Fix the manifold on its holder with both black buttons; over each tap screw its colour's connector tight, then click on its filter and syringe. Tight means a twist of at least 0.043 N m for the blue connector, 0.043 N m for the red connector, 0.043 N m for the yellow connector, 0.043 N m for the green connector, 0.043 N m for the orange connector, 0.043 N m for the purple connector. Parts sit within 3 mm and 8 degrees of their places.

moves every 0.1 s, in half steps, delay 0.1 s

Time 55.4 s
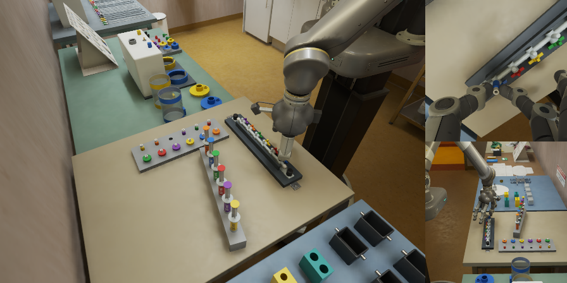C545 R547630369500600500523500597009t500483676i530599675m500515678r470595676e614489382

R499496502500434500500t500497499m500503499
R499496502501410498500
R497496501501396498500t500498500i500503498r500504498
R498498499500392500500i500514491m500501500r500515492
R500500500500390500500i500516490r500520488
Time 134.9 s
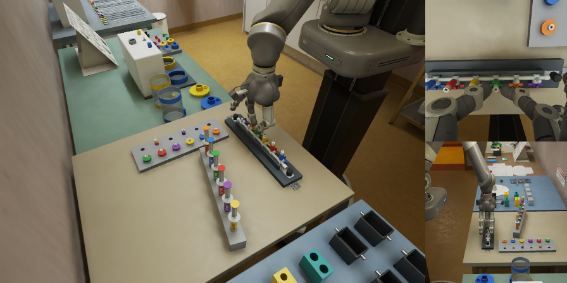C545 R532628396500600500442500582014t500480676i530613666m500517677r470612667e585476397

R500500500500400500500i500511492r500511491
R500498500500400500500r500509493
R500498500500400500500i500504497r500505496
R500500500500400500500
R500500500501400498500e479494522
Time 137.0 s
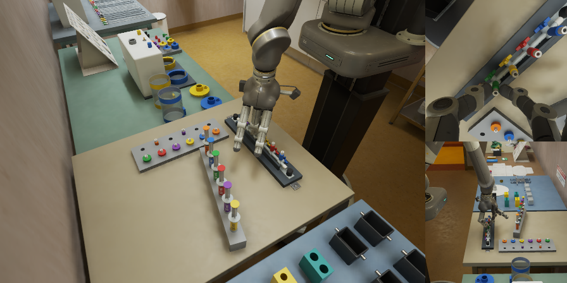C545 R532630396499600501457500410010t500481676i530625657m500515678r470624657e569471413

R499502502498592499500t500516493i500491508m500479490r500492506e520506473
R500500500500600500500i500492507r500492506
R500500500500602500500i500492506m500479490r500492506
R500500500500602500500i500492506r500492505
R499500502500600500500i500494504r500492505
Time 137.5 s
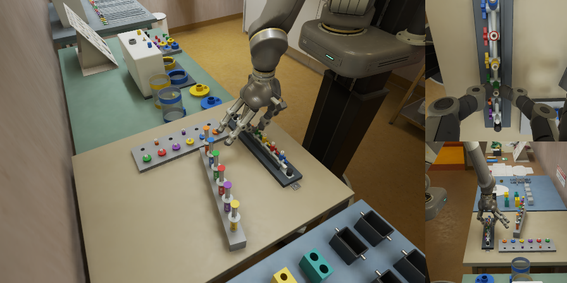C545 R532630396500600500405500470006t500484675i530614666m500514677r470614665e574473407

R499500502500600500500r500492505
R502500501500602500500r500492505
R502500501502602501500r500492505
R501500503502600501500i500503498r500491504
R500500500500600500500e535522461
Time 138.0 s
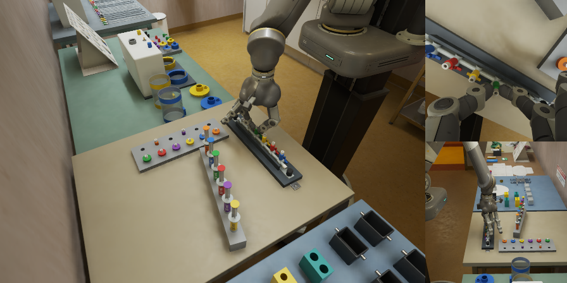C545 R532630396501600500423500564006t500484675i530604673m500514677r470602673e582476398

R500500500500602500500
R500500500500602500500
R502500501500602500500
R502500501502602501500
R502500501502594501500
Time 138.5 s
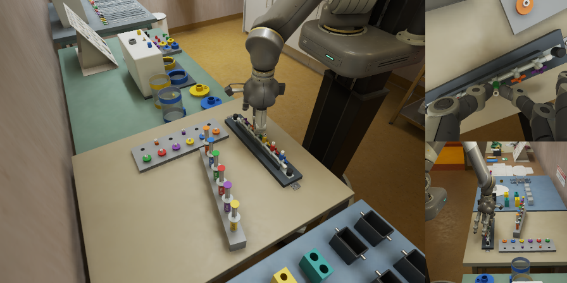C545 R532631397501600500522500598006t500484675i530604673m500514677r470595675e593485385

R500500500499556502500
R500500500500518500500
hold
hold
R500500500500498500500t500511496i500503498m500484493r500499501
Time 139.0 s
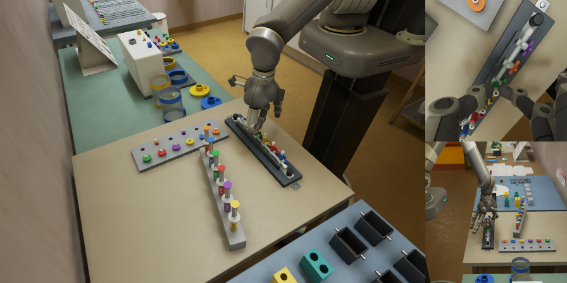C545 R532631396500600500554500584006t500484675i530604673m500514677r470595675e596487383

R500498500500492500500t500504499i500501499m500494498r500500501
R500492500500470500500t500499500i500501500m500501500r500500499
R500486500500444500500t500498500m500502500r500500499
R499488502500420500500i500502499
R499492502500406500500t500498500i500502499m500502500r500503499
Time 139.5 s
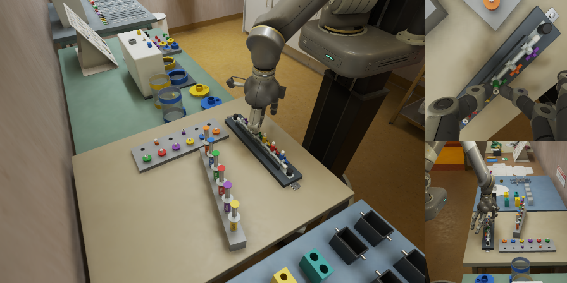C545 R532629396500600500525500597009t500483675i530604673m500515677r470595675e593482388

R499496502500400500500t500498500i500509494m500502500r500511495e469472537
R500498500500400500500i500511493r500513494
R500500500500400500500t500498500i500511492r500515491
R500500500500400500500i500510492m500501500r500515490
R500500500501400498500i500509493m500501501r500513491
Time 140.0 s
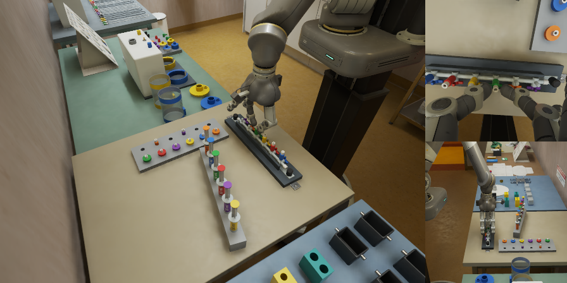C545 R532628396500600500434500575014t500480676i530616665m500517677r470610668e584475399

R500500500501400498500r500509493
R498500499498400499500i500505496r500507495
R498500499498400499500i500503497r500505496
R500498500500400500500i500502498e479490525
R501498498500400500500i500502498
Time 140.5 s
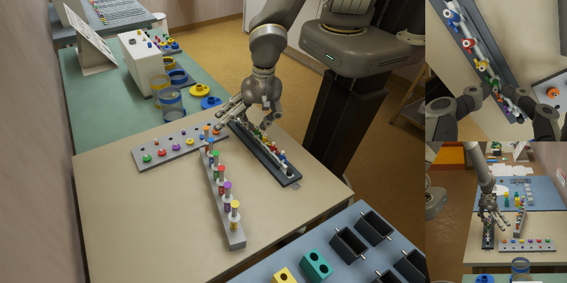C545 R532628396500600500401500487015t500480676i530622659m500518678r470624657e576471408

R501500498500400500500i500504496r500502498
R500502500500400500500
R502510501500400500500
R502516501500408500500i500504496
R500512500500444500500
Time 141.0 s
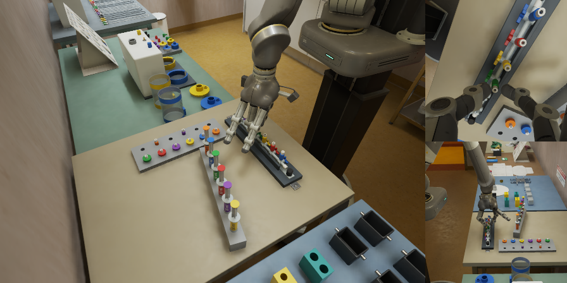C545 R532629396499600500448500415015t500480676i530622660m500518678r470623659e570470414

hold
hold
Rt500504500i500503497m500495500r500502498
R500500500500504500500
Rt500504500m500494500
